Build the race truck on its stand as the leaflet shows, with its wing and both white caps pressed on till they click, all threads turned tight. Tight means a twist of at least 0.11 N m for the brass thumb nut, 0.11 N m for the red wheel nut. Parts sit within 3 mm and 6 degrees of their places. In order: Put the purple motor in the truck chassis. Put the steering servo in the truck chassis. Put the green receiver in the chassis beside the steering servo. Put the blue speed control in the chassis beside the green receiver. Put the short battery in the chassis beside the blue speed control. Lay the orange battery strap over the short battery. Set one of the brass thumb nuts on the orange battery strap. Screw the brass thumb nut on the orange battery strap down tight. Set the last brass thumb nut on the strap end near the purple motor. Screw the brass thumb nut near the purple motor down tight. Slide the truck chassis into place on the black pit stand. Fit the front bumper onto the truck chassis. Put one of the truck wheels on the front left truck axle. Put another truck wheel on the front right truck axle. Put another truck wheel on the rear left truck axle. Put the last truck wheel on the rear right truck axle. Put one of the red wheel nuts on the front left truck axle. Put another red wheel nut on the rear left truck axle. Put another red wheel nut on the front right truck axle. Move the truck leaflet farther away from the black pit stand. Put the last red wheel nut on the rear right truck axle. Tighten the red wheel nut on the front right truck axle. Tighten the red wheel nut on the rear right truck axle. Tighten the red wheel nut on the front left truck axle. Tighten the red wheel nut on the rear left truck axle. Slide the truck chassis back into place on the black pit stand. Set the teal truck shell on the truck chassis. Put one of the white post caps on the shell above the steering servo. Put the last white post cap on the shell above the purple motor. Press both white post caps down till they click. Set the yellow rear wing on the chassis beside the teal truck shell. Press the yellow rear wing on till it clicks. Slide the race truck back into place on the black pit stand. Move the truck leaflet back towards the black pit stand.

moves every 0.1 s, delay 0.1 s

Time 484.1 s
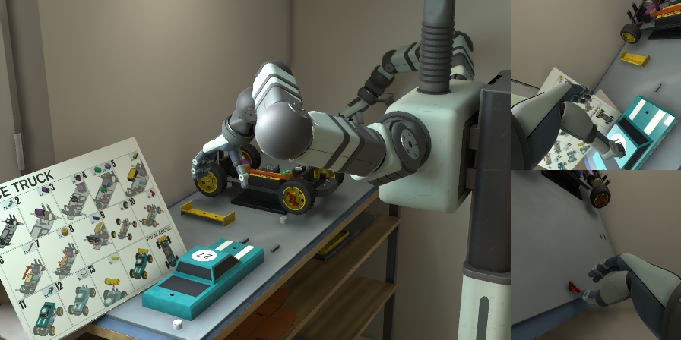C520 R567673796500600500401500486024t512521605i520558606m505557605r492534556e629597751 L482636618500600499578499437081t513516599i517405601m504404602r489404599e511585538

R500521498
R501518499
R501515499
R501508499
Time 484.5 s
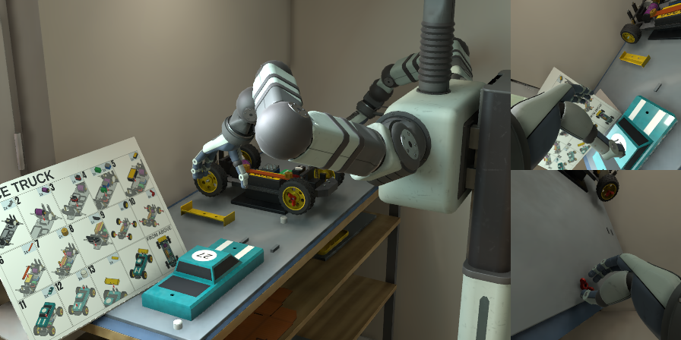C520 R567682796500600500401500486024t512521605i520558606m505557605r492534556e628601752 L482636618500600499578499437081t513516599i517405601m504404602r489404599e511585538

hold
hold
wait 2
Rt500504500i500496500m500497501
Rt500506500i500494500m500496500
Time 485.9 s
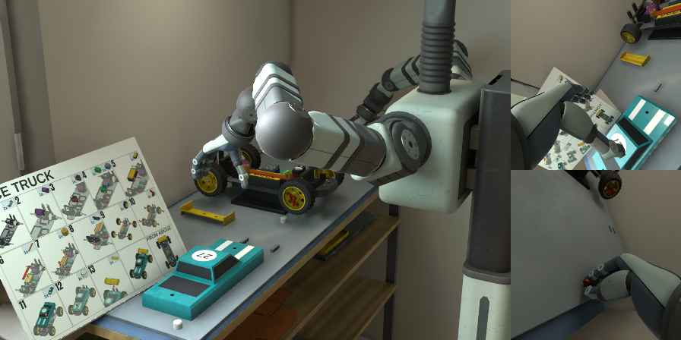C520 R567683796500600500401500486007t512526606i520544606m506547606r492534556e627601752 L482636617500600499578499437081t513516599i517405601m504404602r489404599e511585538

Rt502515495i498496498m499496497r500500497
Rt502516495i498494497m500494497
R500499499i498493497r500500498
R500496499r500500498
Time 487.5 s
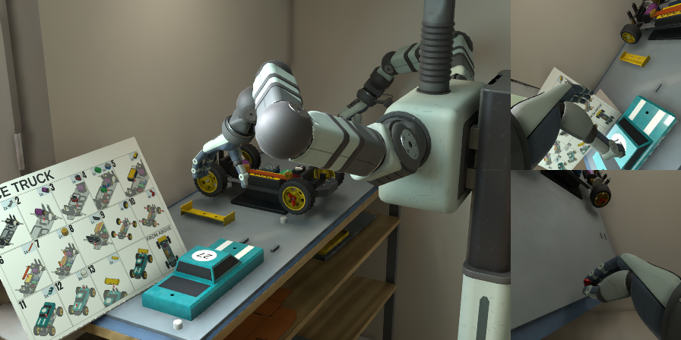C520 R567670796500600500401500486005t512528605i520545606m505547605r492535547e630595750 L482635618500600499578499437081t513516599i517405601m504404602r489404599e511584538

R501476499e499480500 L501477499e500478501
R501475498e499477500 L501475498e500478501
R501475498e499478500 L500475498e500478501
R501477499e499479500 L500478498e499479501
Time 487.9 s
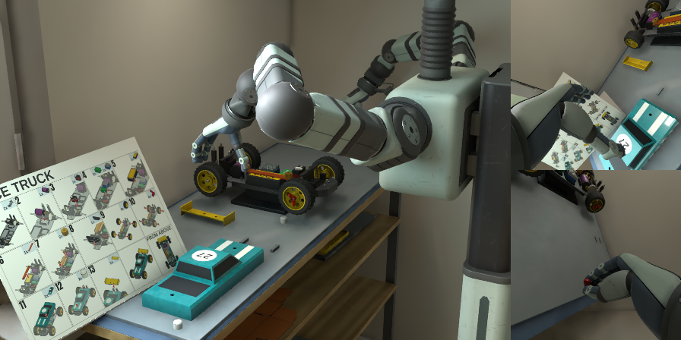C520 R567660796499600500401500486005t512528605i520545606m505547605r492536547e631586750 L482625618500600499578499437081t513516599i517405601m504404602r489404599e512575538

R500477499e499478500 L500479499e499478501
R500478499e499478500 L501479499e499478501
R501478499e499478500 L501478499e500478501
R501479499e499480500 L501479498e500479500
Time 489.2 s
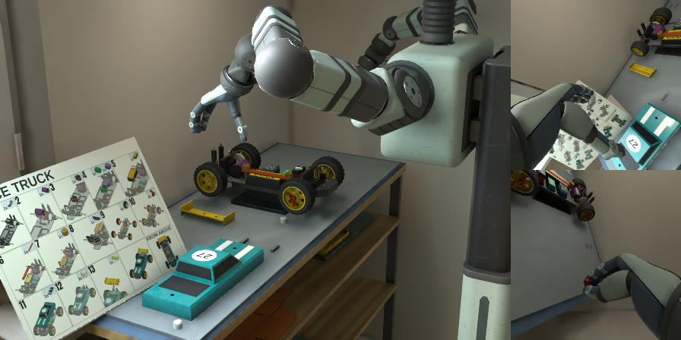C520 R567646796499600500401499486005t512528605i520545606m505547605r492536547e630571750 L482611618500600499578499437081t513516599i517405601m504404602r489404599e511560538

B500522500
B500535500
B500546500
B500554500
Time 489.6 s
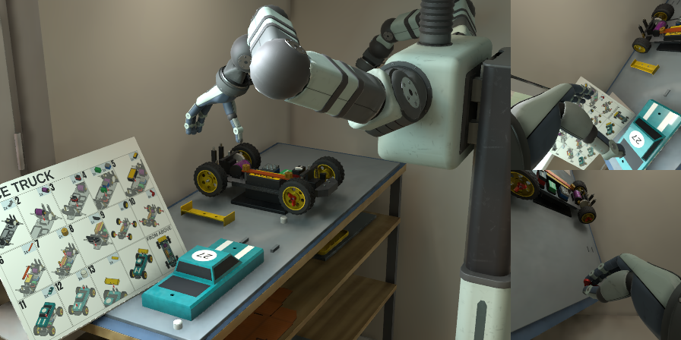C520 R562646788499600500401499486005t512528605i520545606m505547605r492536547e624571739 L478610610500600498578499437081t513516599i517405601m504404602r489404599e505561526

B500561500
B500565500
B500567500
B500566500
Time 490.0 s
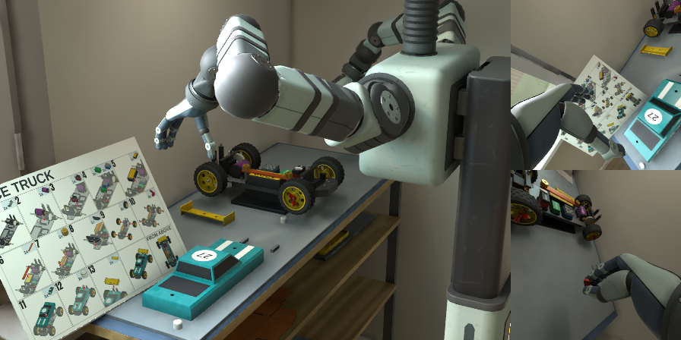C520 R549646765499600500401500486005t512528605i520545606m505547605r492536547e611571716 L465611586500600499578499437081t513516599i517405601m504404602r489404599e492560503

B500562500
B500556500
B500549500
B500539500
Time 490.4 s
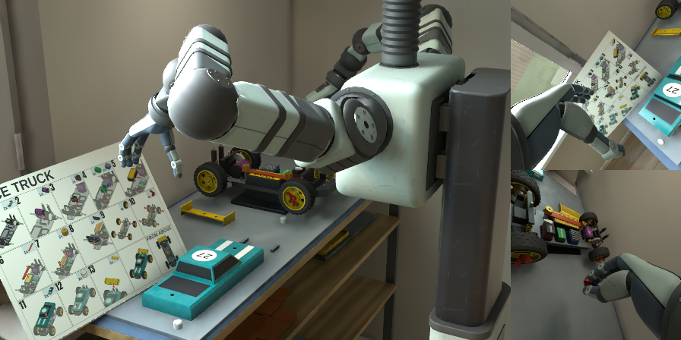C520 R537645742500600501401500486005t512528605i520545606m505547605r492536547e600571695 L452611563500600499578499437081t513516599i517405601m504404602r489404599e481560483

B500527500
B501515500
hold
hold
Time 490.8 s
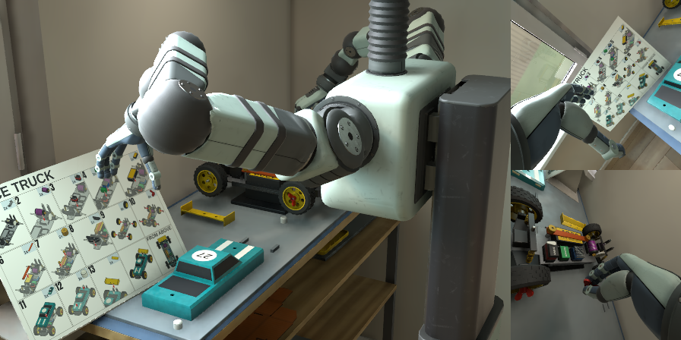C520 R532645733500600501401500486005t512528605i520545606m505547605r492536547e596571688 L447611554500600499578499437081t513516599i517405601m504404602r489404599e477560476

hold
hold
hold
hold
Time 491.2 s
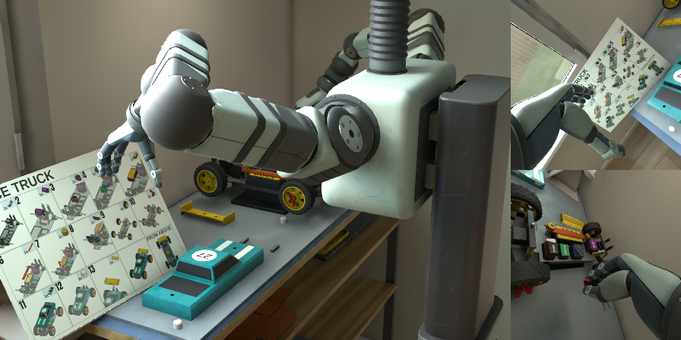C520 R532646735499600500401499486005t512528605i520545606m505547605r492536547e596571688 L448611556500600499578499437081t513516599i517405601m504404602r489404599e477560476

hold
hold
hold
R497503487499501500500
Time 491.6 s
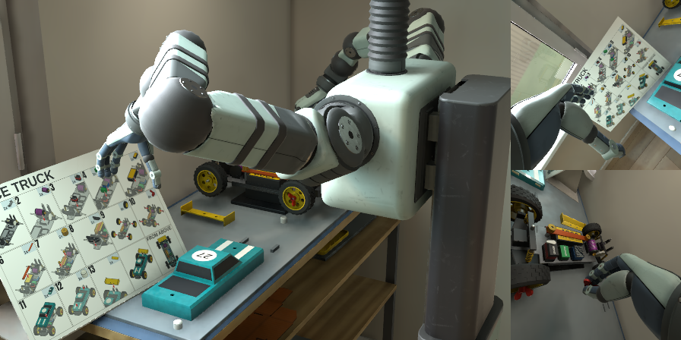C520 R532646734499600500401500486005t512528605i520545606m505547605r492536547e596571688 L448611555500600499578499437081t513516599i517405601m504404602r489404599e477560476

R492507473498503500500
R486512460499504499500
R480514457501505497500
R476514469507506494500
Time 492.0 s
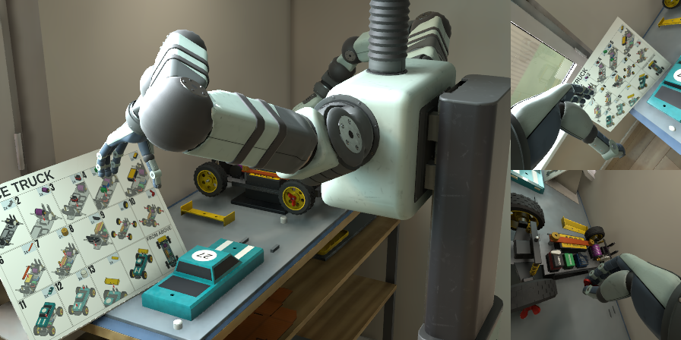C520 R528650723500600499400500490005t512528605i520545606m505547605r492536547e601575687 L448611556500600499578499437081t513516599i517405601m504404602r489404599e477560476

R473511485513506492500
R472507499517505491500
R472502506517504492500
R465493507515502495500
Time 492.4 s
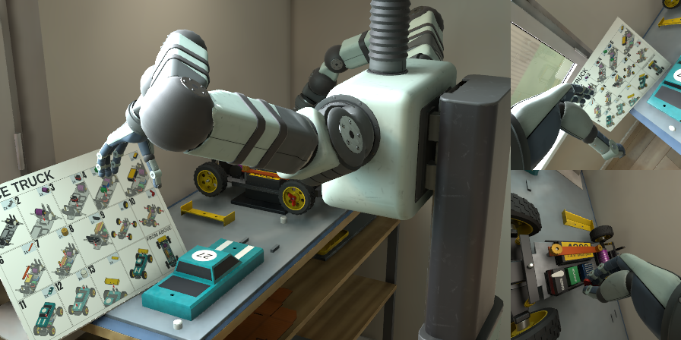C520 R517654718512598517401513500005t512529605i520545606m505547605r492536547e588566688 L448611556500600499578499437081t513516599i517405601m504404602r489404599e477560476

R458484503510500499500
R455475496503497504500
R459469491497494507500
R465465489498491508500
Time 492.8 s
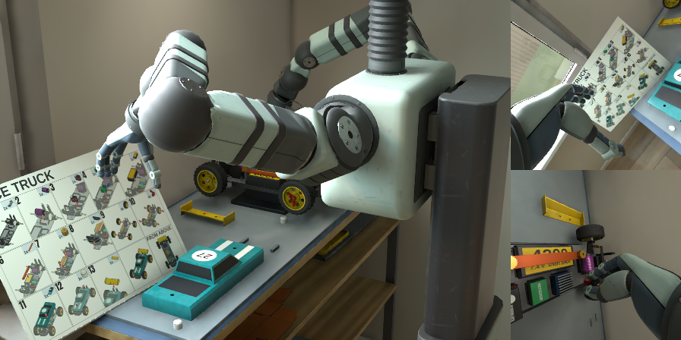C520 R499647719512596527401512500005t512529605i520545606m505547605r492536547e574560687 L447611555500600499578499437081t513516599i517405601m504404602r489404599e477560476

R474466489503489507500e496492497
R487474493510489504500e501492497
R499484497515491500500e503491496
R506491499518492498500
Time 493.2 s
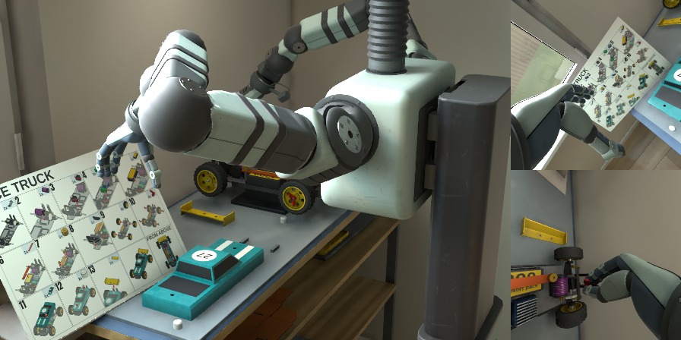C520 R490636715501595532401505487005t512529605i520545606m505547605r492536547e574557686 L448611555500600499578499437081t513516599i517405601m504404602r489404599e477560476

R508492500518492497500
R509494501518492497500
R508494501518493497500
R508494500519493497500
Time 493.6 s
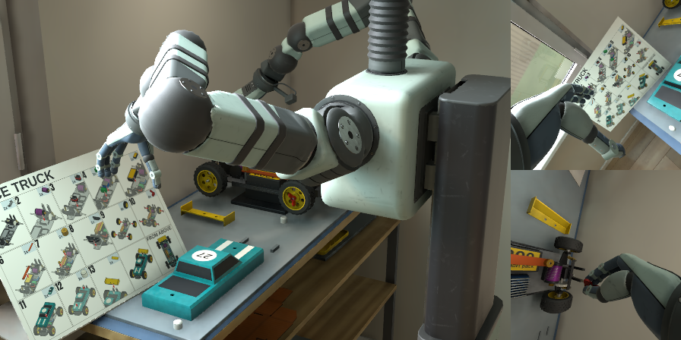C520 R492632717498582558404514477005t512529605i520545606m505547605r492536547e577553684 L448611555500600499578499437081t513516599i517405601m504404602r489404599e477560476

R508494500519493497500
R508494500518493498500
R506494501518494498500
R496497502519497500500e491501501
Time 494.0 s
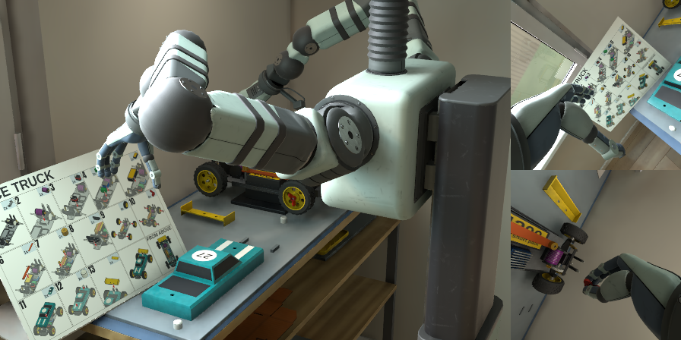C520 R495630717495566575407523473005t512529605i520545606m505547605r492536547e578551683 L448611555500600499578499437081t513516599i517405601m504404602r489404599e477560476

R484500503519500503500
R469504503515505508500
R457506503511509511500
R450510501508512513500
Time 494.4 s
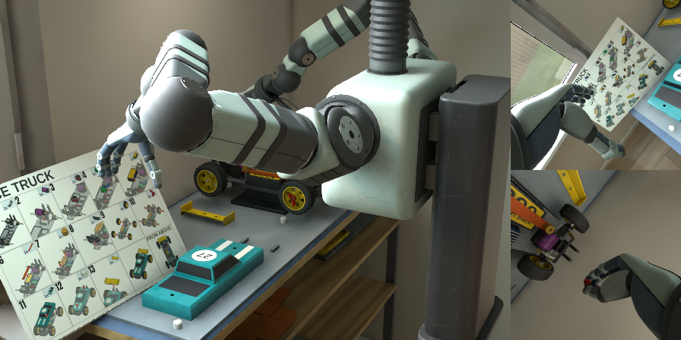C520 R489629719493545589405525479005t512529605i520545606m505547605r492536547e569552683 L448611555500600499578499437081t513516599i517405601m504404602r489404599e477560476

R450513497506514512500
R454518491507516508500e431540484
R461521485508516502500
R475525479509515496500
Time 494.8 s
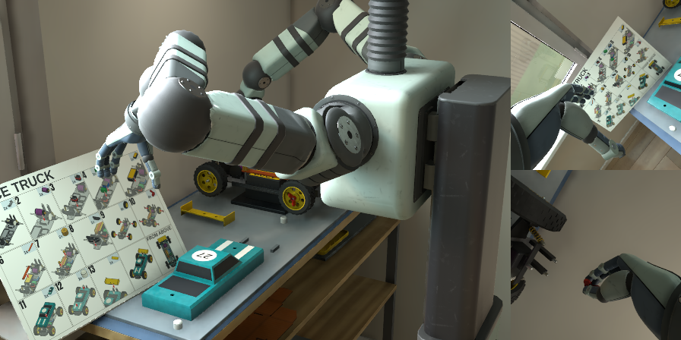C520 R468635718504536593401511500005t512529605i520545606m505547605r492536547e541562678 L447611555500600499578499437081t513516599i517405601m504404602r489404599e477560476

R487526476508514490500
R496525475508513487500
R500524475507512485500
R502524475507511485500
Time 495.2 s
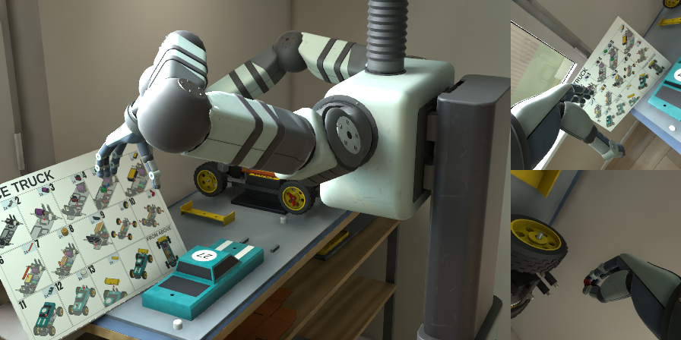C520 R461647708529521593406523524005t512529605i520545606m505547605r492536547e516585660 L447611555500600499578499437081t513516599i517405601m504404602r489404599e477560476

R502525477507511486500
R502525481506510488500
R502523485505508490500
R503522490504506492500e498544458
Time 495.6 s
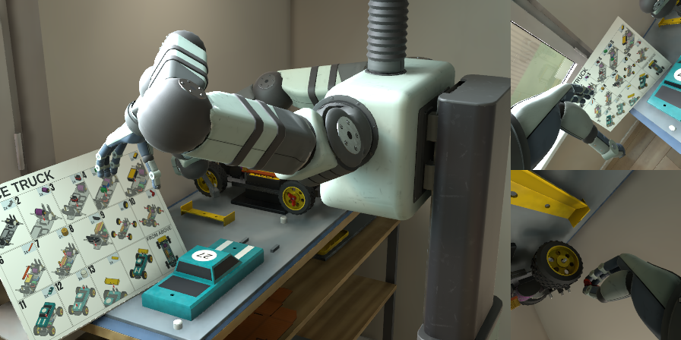C520 R462657698545506589416538540005t512529605i520545606m505547605r492536547e508604640 L447611555500600499578499437081t513516599i517405601m504404602r489404599e477560476

R504523497e504537471
R507523504501502499500e506527484
R505519506e506517495
R505514505e504510500
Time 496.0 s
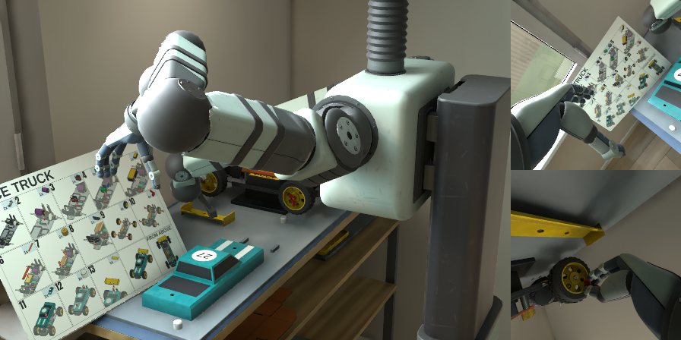C520 R463667697550500587421541545005t512529605i520545606m505547605r492536547e510616632 L447611555500600499578499437081t513516599i517405601m504404602r489404599e477560476

R503506503e503505502
R502501500
hold
hold
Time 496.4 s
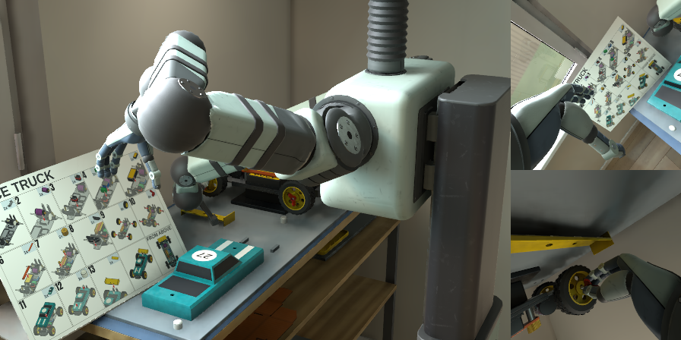C520 R464670698550500587421541545005t512529605i520545606m505547605r492536547e511617632 L447611555500600499578499437081t513516599i517405601m504404602r489404599e477560476

hold
hold
R503499502
R504499502
hold
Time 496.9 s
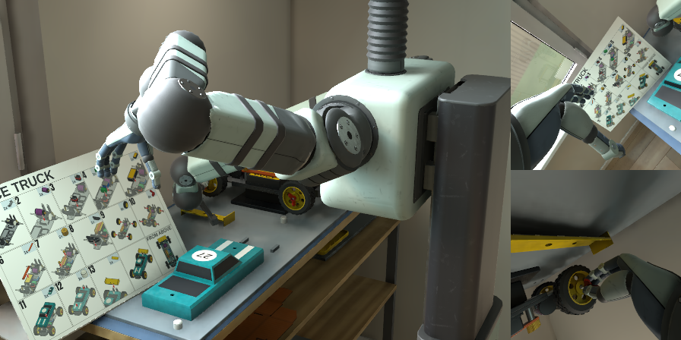C520 R464670698550500587421541545005t512529605i520545606m505547605r492536547e511617633 L447611555500600499578499437081t513516599i517405601m504404602r489404599e477560476

hold
R502499500500500500500
hold
R502499500500500499500
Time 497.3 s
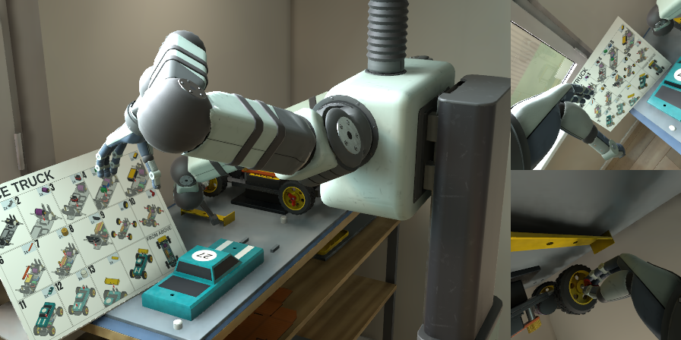C520 R464670698550500587421541545005t512529605i520545606m505547605r492536547e511617633 L447611555500600499578499437081t513516599i517405601m504404602r489404599e477560476

R503499501500500497500
R503499502499500497500e501499504
R504499503e501498508
R504499505e501498509
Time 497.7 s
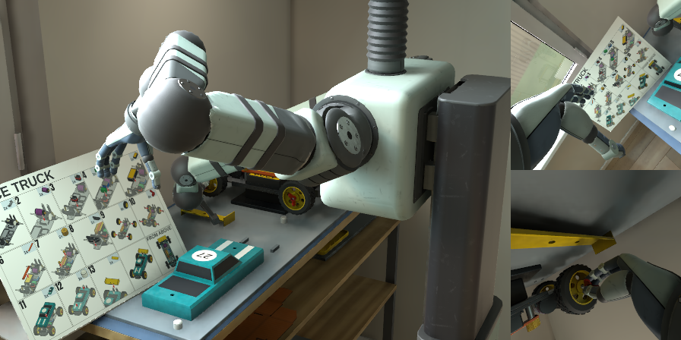C520 R464670699550499587422544545005t512529605i520545606m505547605r492536547e511616634 L447611555500600499578499437081t513516599i517405601m504404602r489404599e477560476

R505500505
hold
R504498502
hold
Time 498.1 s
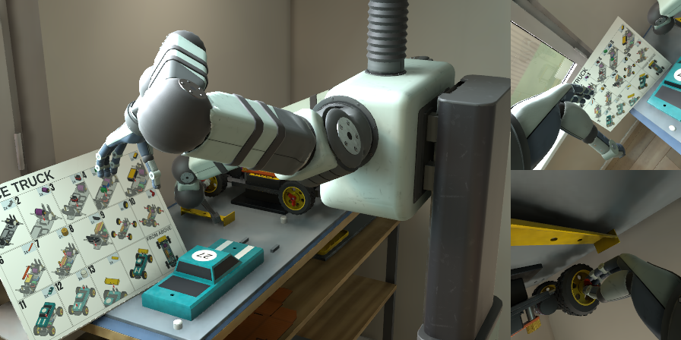C520 R465670700550499587422544545005t512528605i520545606m505547605r492536547e511616636 L447611555500600499578499437081t513516599i517405601m504404602r489404599e477560476

hold
hold
R502499500
R503499501
R503499502t501513496i499494498m499495498
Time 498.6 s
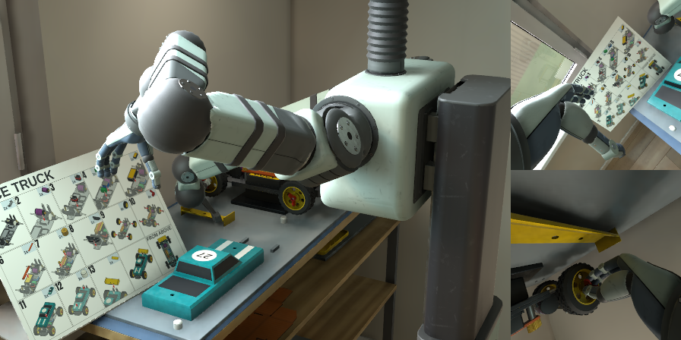C520 R465670700550499587422544545005t512528605i520545606m505547605r492536547e511616637 L447611555500600499578499437081t513516599i517405601m504404602r489404599e477560476

R503499503t501511497i499495499m500496499
hold
Rt501512497i499494498m500495498
Rt501514496m499494497
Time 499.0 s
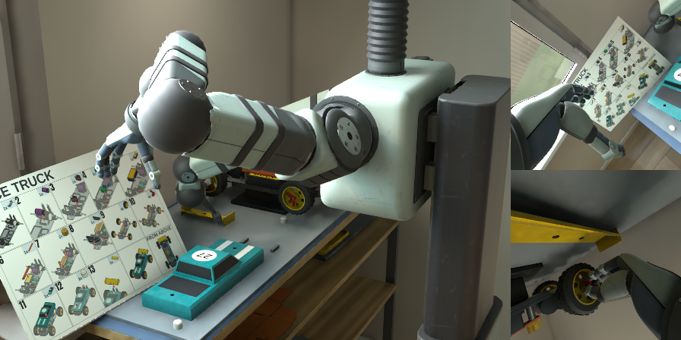C520 R465670701549499587422544545005t512528605i521544606m506547605r492536547e511616637 L447611555500600499578499437081t513516599i517405601m504404602r489404599e477560476

Rt502515495i498494497
Rt501511496i498496498m500496498
R504498501t500504499i500499500m500499500
Rt500499500i501500500m501500500
R504498500i500500499m500501500
R505498500t500499500i499501500
